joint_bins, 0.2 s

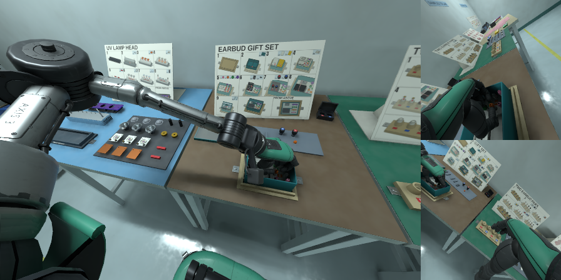R joints 92 135 -56 132 120 -68 -10, 302 -422 235, 0 0 -100, 98 21 0, 96, tips 15 -12 123, 21 106 124, 4 106 125, -13 107 122, -28 104 102. L joints 116 38 -118 121 60 -25 40, 437 -45 38, 7 -16 -98, -44 88 -17, 6, tips 18 -32 106, 18 -62 108, 7 -44 73, -10 -41 65, -22 -40 58. Torso joints 178. Base. Camera 171 32 422, 62 30 -72, 36 -93 -8

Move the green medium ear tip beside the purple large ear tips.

128 128 128 128 128 128 128 255 128 128 128 128 128 128 128 128 128 128 128 128 128 128 128 128 128 128 128 128 128 128 14 128 128 128 128 128 128 128 128 129 128 129 129 128 129 129 128 128 128 128
